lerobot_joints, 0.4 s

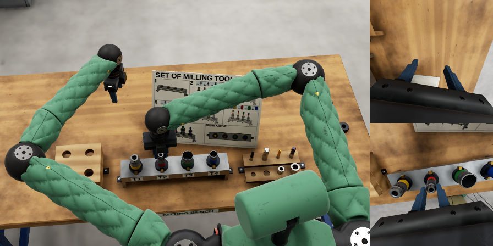R joints 103 -3 -94 105 -79 82 100, 503 313 965, 0 0 -100, 10 -99 0, 25. L joints 110 61 -111 95 -81 85 108, 802 477 952, 0 0 -100, 97 -23 0, 65. Torso joints 566. Base. Camera -387 272 2426, 57 -3 -82, -5 -100 0
{"right_j1.pos": 103.2, "right_j2.pos": -2.6, "right_j3.pos": -93.7, "right_j4.pos": 104.8, "right_j5.pos": -78.9, "right_j6.pos": 82.2, "right_j7.pos": 100.3, "right_grip.pos": 23, "left_j1.pos": 109.9, "left_j2.pos": 61.4, "left_j3.pos": -111.1, "left_j4.pos": 94.9, "left_j5.pos": -81.4, "left_j6.pos": 85.2, "left_j7.pos": 108.1, "left_grip.pos": 59, "t1.pos": 566.1, "forward.pos": 0.0, "left.pos": 0.0, "turn_left.pos": 0.0}

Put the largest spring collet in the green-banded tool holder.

{"right_j1.pos": 103.5, "right_j2.pos": -2.5, "right_j3.pos": -93.4, "right_j4.pos": 104.8, "right_j5.pos": -78.4, "right_j6.pos": 82.6, "right_j7.pos": 100.2, "right_grip.pos": 34, "left_j1.pos": 109.9, "left_j2.pos": 61.4, "left_j3.pos": -111.1, "left_j4.pos": 94.9, "left_j5.pos": -81.4, "left_j6.pos": 85.2, "left_j7.pos": 108.1, "left_grip.pos": 59, "t1.pos": 566.2, "forward.pos": 0.0, "left.pos": 0.0, "turn_left.pos": 0.0}
